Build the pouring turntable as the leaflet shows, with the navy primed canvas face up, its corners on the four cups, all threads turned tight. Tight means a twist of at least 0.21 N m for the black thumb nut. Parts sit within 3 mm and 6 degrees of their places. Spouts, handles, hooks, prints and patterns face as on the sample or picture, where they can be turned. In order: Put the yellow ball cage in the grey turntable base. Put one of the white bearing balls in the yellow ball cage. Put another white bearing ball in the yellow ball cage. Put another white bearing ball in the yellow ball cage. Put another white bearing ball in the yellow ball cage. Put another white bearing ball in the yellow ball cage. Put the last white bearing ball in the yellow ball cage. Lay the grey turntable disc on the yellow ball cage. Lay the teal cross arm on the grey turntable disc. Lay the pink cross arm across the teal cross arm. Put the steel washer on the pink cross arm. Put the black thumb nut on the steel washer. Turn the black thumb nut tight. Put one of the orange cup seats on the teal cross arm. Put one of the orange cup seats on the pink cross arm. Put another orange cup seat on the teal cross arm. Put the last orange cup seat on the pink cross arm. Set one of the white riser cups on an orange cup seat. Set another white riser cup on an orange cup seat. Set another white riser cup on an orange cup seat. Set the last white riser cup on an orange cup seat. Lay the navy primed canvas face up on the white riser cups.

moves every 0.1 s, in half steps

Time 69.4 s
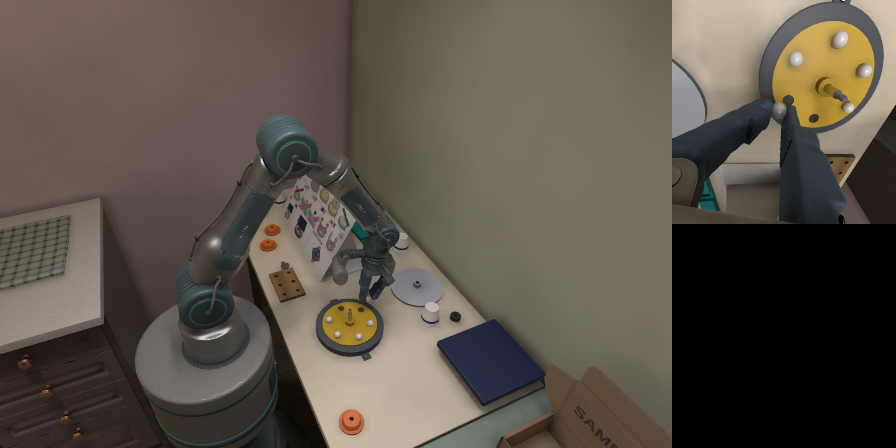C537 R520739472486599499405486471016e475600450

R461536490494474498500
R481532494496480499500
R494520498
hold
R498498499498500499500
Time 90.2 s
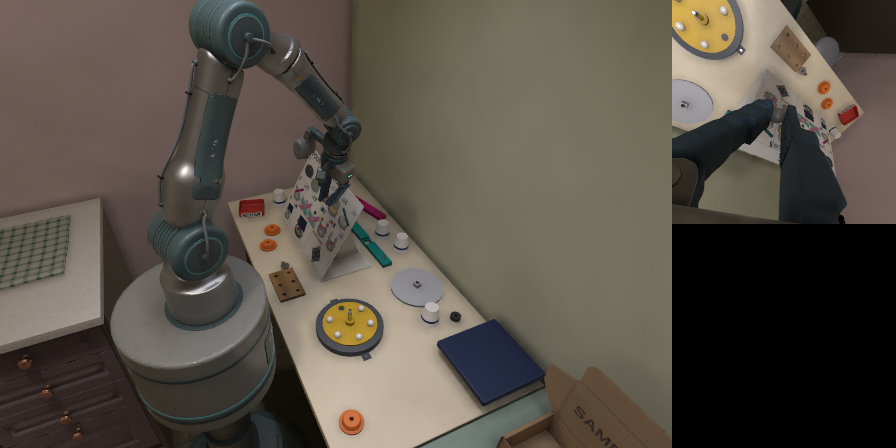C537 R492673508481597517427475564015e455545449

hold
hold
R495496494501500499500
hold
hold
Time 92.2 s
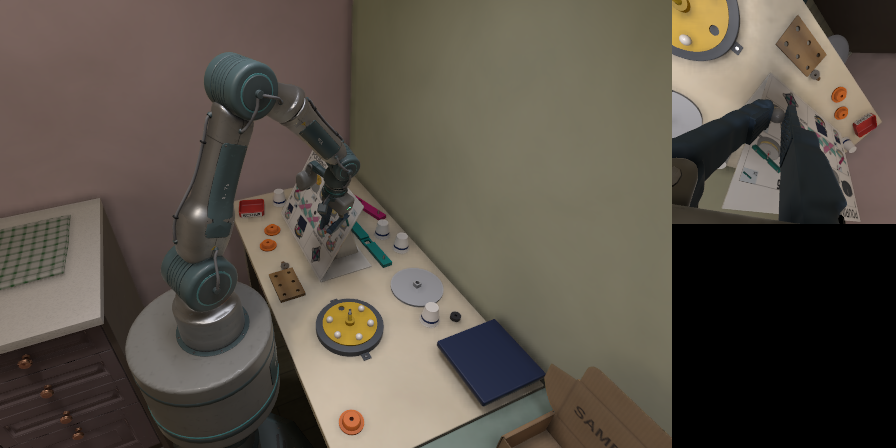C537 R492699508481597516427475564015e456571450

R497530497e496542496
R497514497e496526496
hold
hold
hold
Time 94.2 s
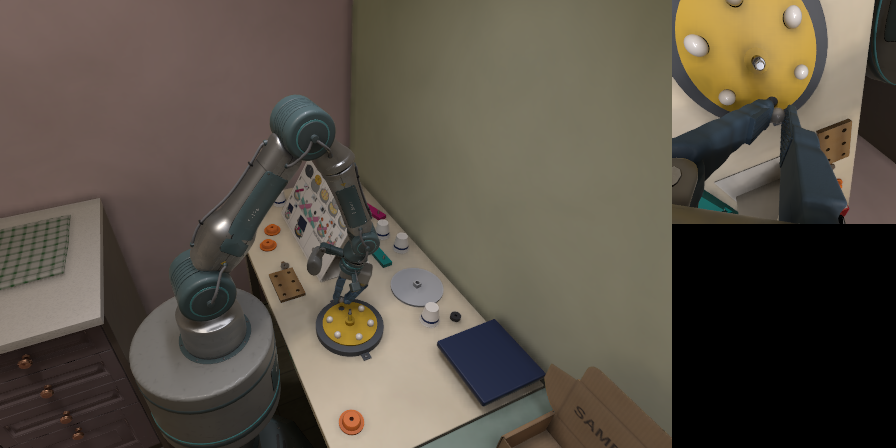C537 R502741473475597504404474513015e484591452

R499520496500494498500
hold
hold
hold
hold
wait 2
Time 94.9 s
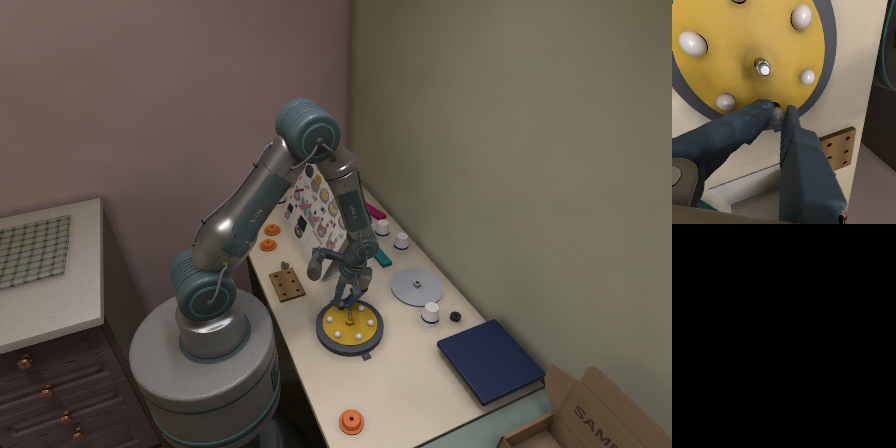C537 R502744472475597503404475511015e486593453

R500500500
hold
hold
hold
R498506498
R498516498
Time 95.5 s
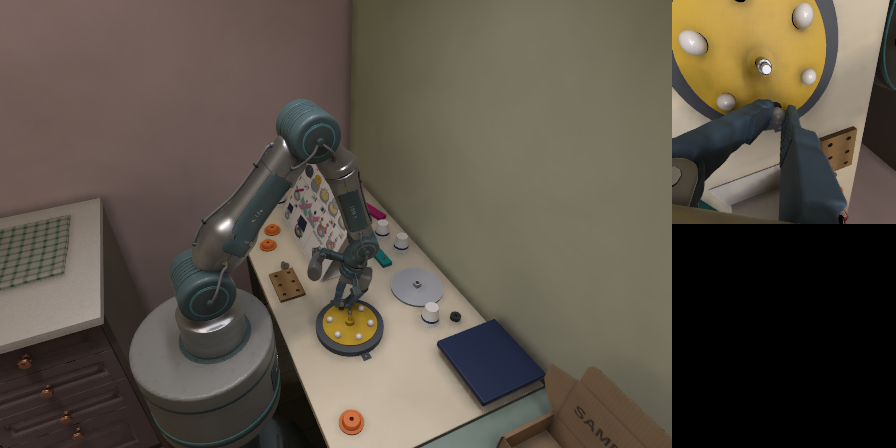C537 R502744472475597503404475511015e486594453

R498516498
R498510498
hold
R498500498
hold
hold
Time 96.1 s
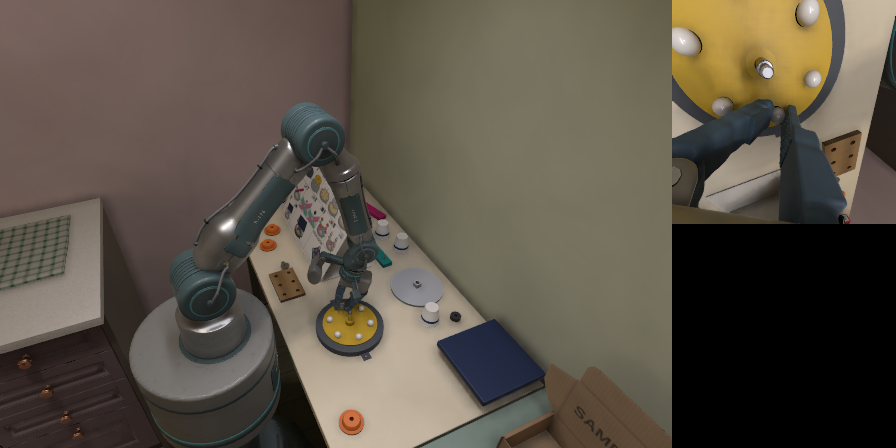C537 R502747472475597503404475511015e488596454

R498498500500500500511
hold
R498498498
hold
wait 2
R496488498500500500508
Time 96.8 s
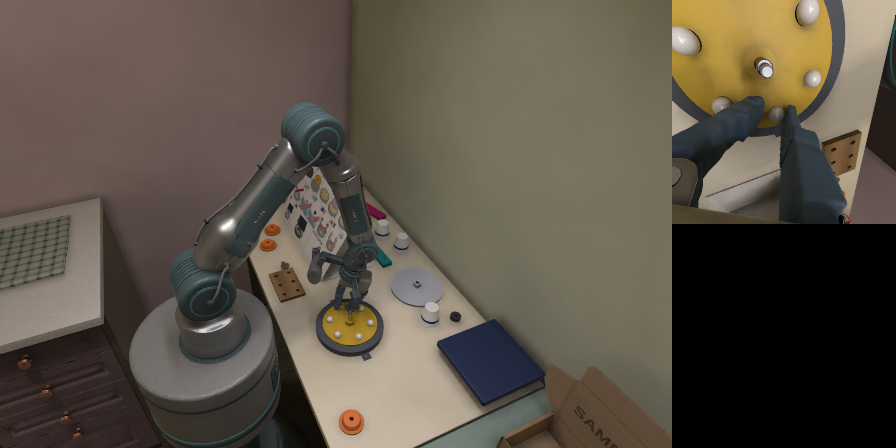C537 R502747473475597503404475511026e488596454

R496478498
R496466498
R500458500500502500500
R516448502500510496500
R541446503499520494500
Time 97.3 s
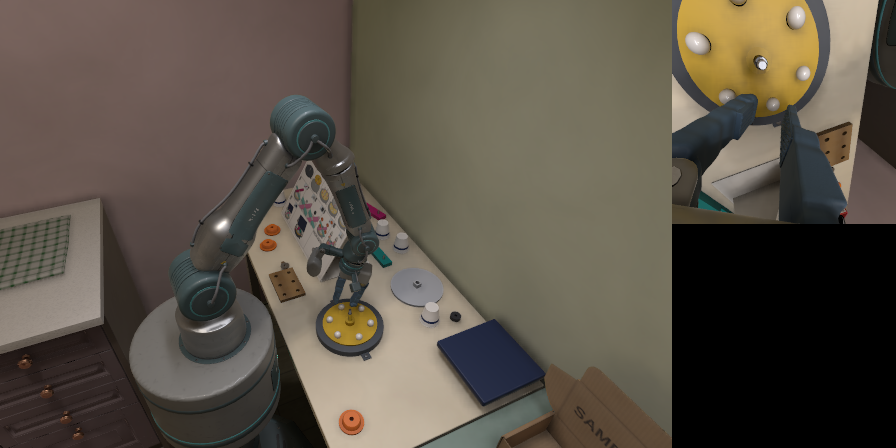C537 R503739473476597503404476513034e482590451

R575460506499530492500
R601482510498536490500
R615498515496538491500
R616504522495538491500
R611506532496536489500
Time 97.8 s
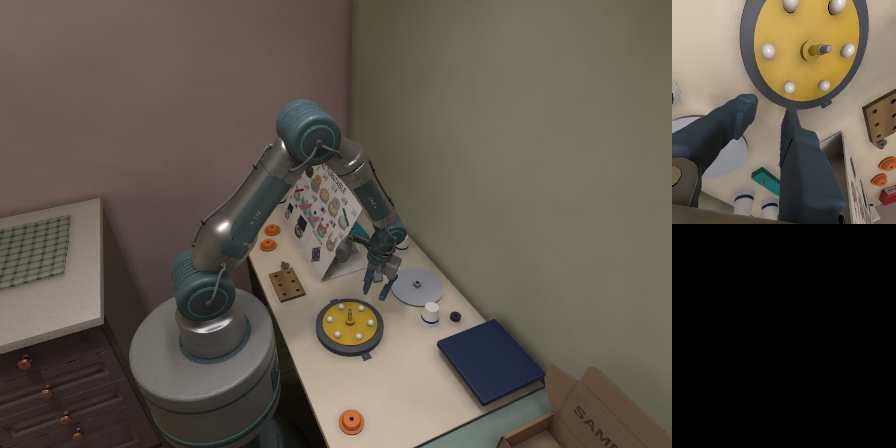C537 R525734476484598506410483539034e487593449

R606506543495536489500
R600504557494538489500
R594506568494538490500
R586508576494536489500
R579512577494536490500
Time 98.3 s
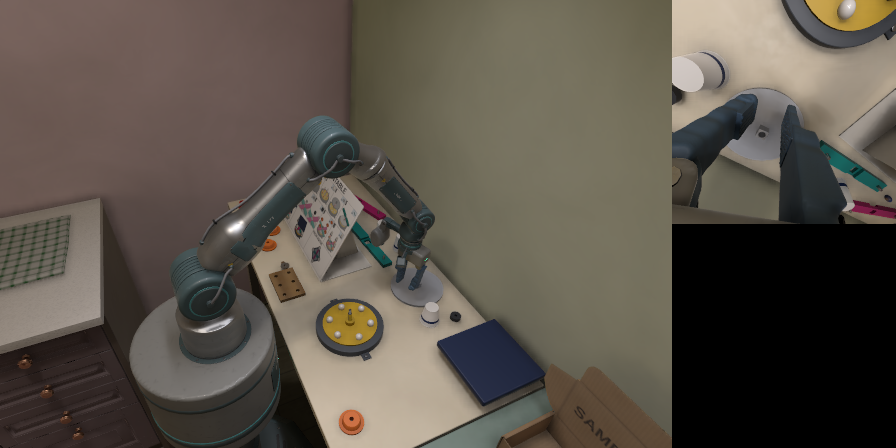C537 R551736489493600504426492567034e496605457

R565524567494532491500
R551536554495528493500
R529540531497522495500
R513536512498516496500
R502520501
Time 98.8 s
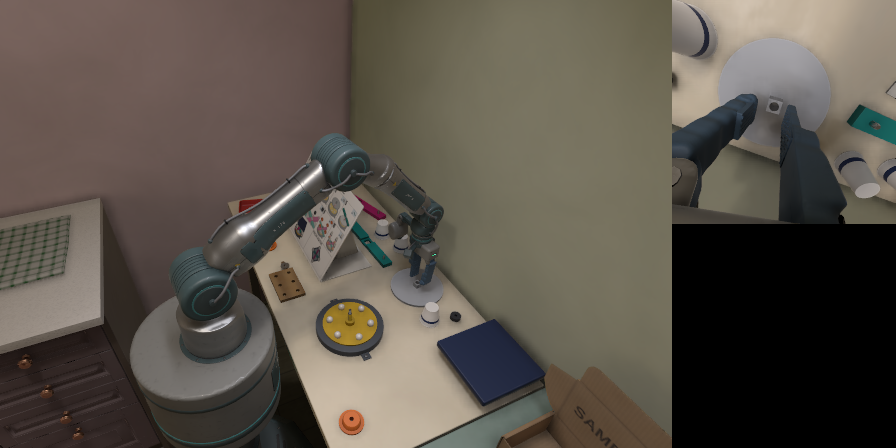C537 R565745503499600499446500584034e502619466

R498506499
hold
hold
hold
R498512496
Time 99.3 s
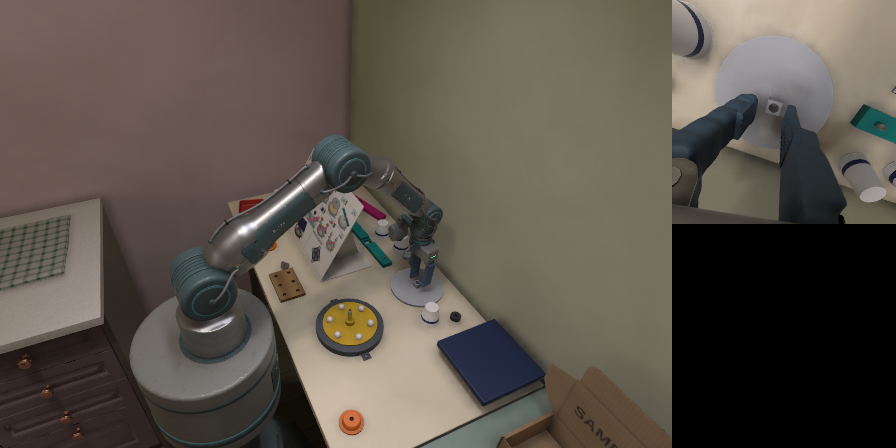C537 R565746503500600500447500585034e502620466

R497526493500498500500
R498530492
R500522496
R499512497
hold
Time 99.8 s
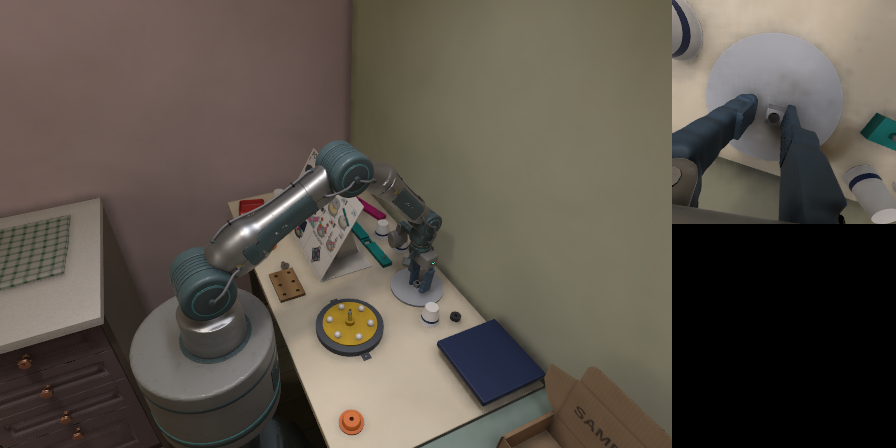C537 R565753502500600500446500584034e504623467

hold
R498496496501500498466
hold
hold
hold
R498496499
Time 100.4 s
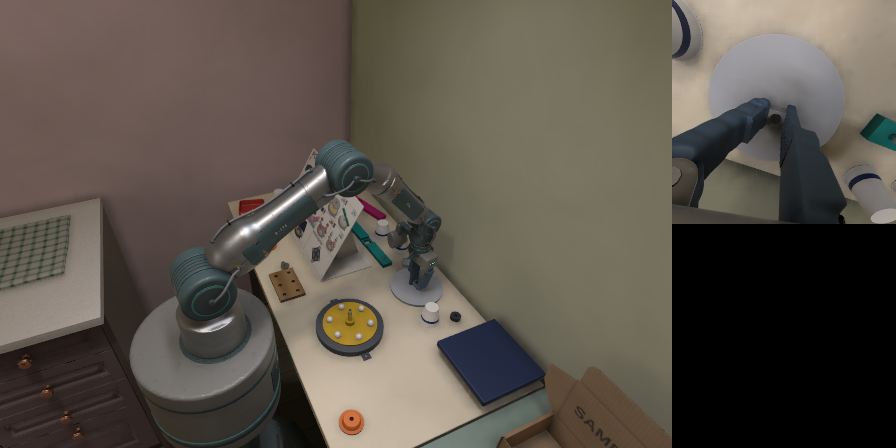C537 R565753502500600500446500584019e504623467

hold
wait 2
R498484499
R498466499
R498440499500502500500
R498420496
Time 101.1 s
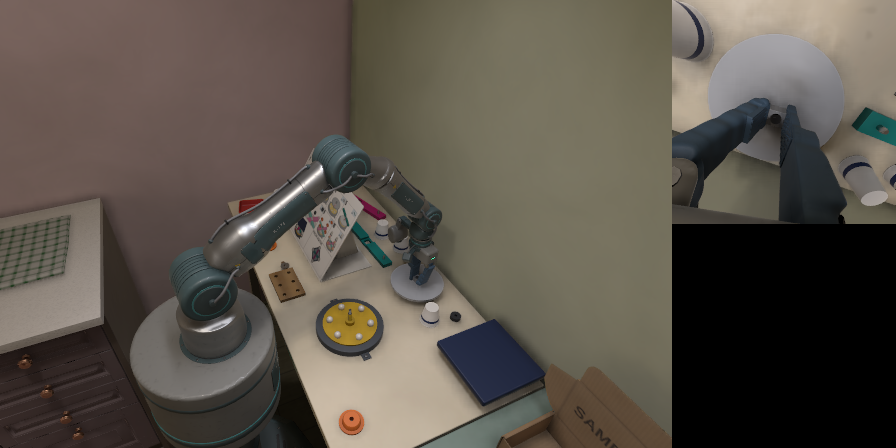C537 R565745502500600500447500585019e502619466

R499400494500504500500
R491394487500506500500
R478402467
R461420444499504502500
R449450421500506500500
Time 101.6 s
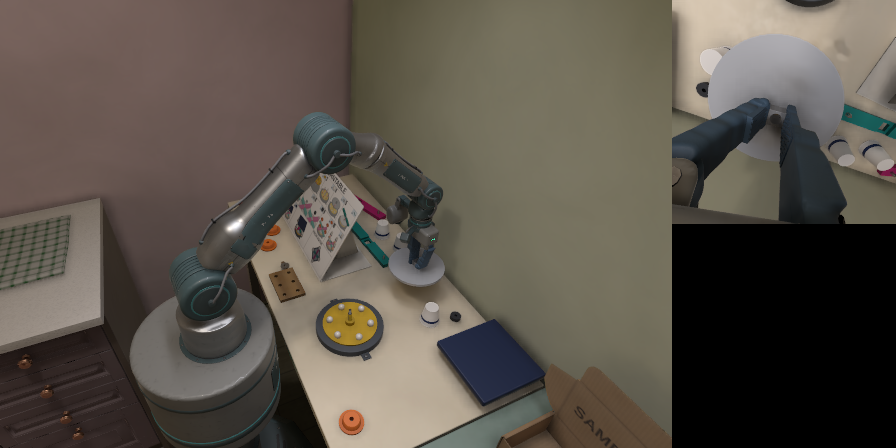C537 R560723495500600500450500587019e493603459

R441476410500506500500
R432492409499506502500
R427494414
R418496424497506501500
R411496432
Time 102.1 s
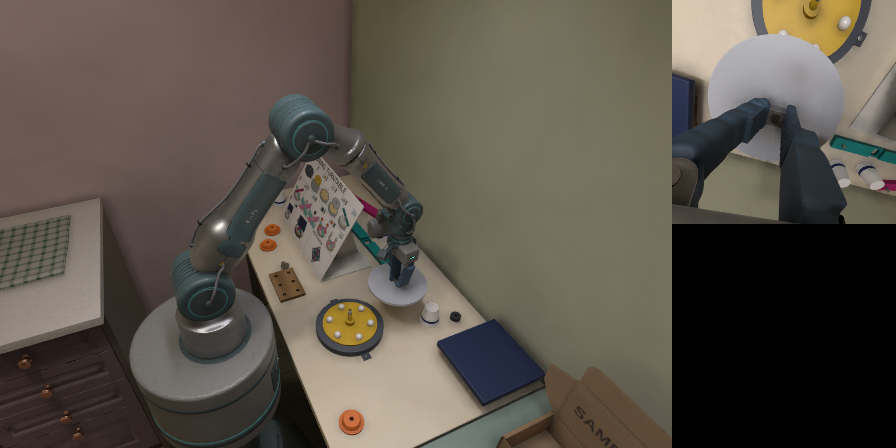C537 R542722474501600500454500589019e483589447

R403496443498506499500
R399498451500506500500
R395500459499506502500
R398506467499504502500
R413518473499504502500
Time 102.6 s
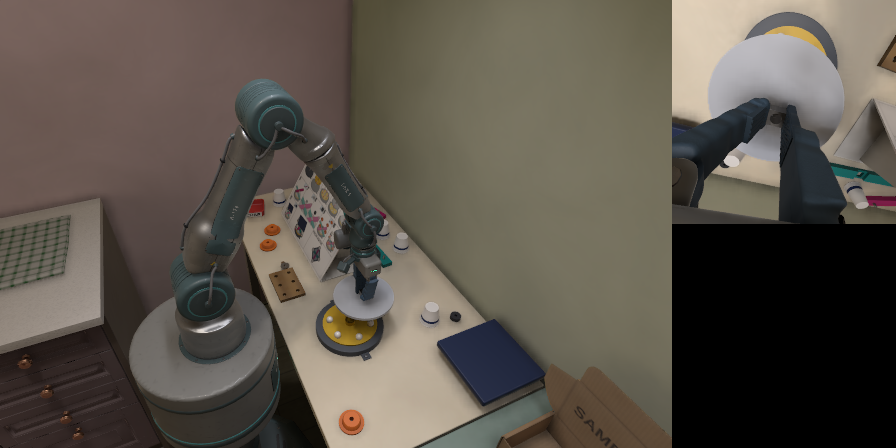C537 R519722464501600500458501591019e469579441

R433530478
R462536487499502502500
R481532494499502502500
R495518498
R496504498
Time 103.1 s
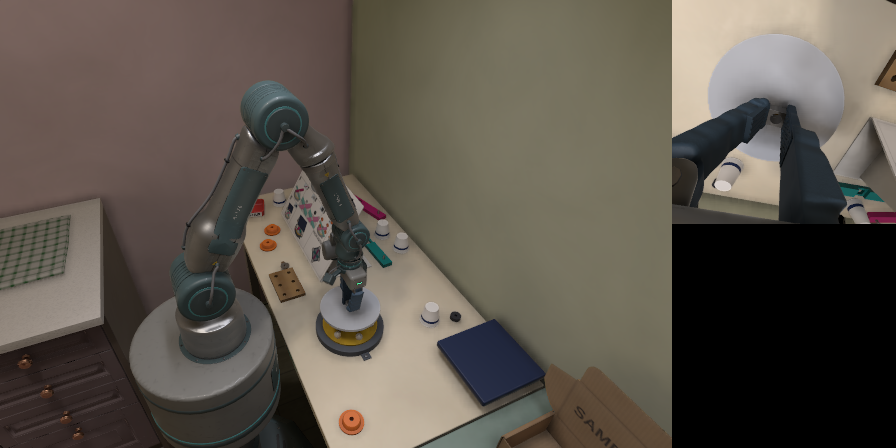C537 R509730461500600499460500592019e471581442

hold
hold
hold
R500506500
R498516499501500498500
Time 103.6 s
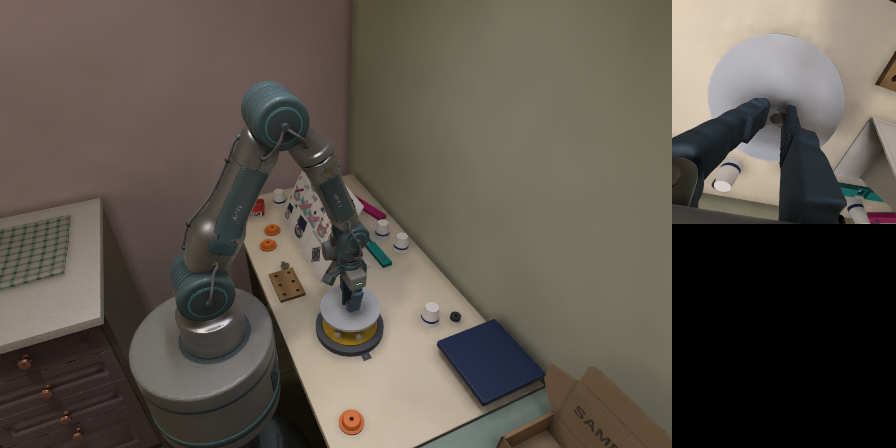C537 R509731461500600500460500592019e471581443

R498522499
R498520499
R498514499
R499508497
R499504497
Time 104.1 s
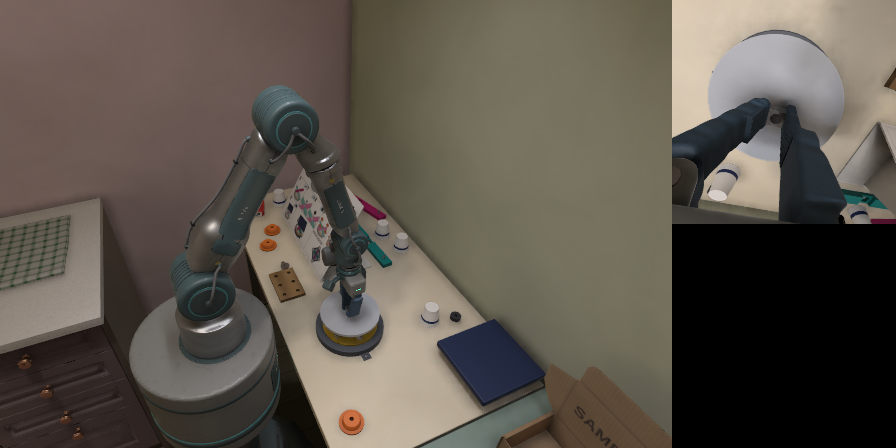C537 R509736461500600500460500592019e476584445

R499502497
R498500499
R498498499
hold
hold
R498506499
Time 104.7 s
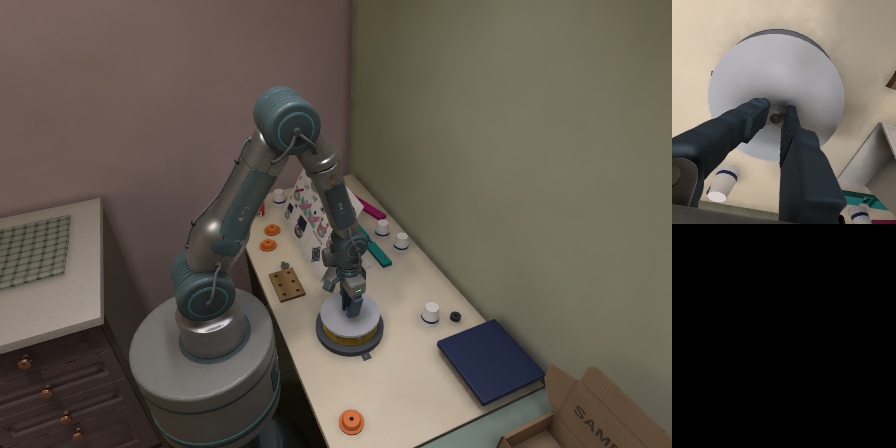C537 R509737461501600500460500592019e476584445

R498514499
R499520497
R499518497
R498514499
R498508499
